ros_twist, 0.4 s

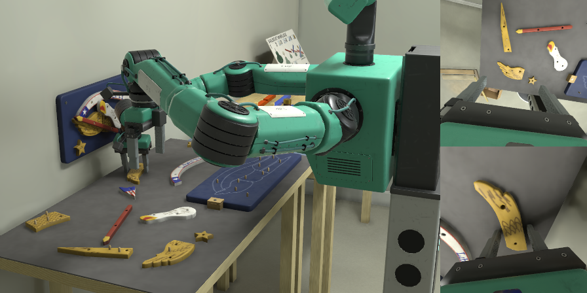R 765 -61 17, 6 -26 -96, 97 25 -1, 55. L 448 410 248, 0 0 -100, 0 -100 0, 110. Base. Camera -251 1619 715, 37 -88 -31, -92 -39 0

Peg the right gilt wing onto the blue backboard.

right_twist: {linear: {x: 0.001, y: 0.000, z: -0.001}, angular: {x: 0.00, y: 0.00, z: 0.00}}
right_gripper: {position: 0.031}
left_twist: {linear: {x: 0.000, y: 0.000, z: 0.000}, angular: {x: 0.00, y: 0.00, z: 0.00}}
left_gripper: {position: 0.110}
cmd_vel: {linear: {x: 0.000, y: 0.000}, angular: {z: 0.000}}
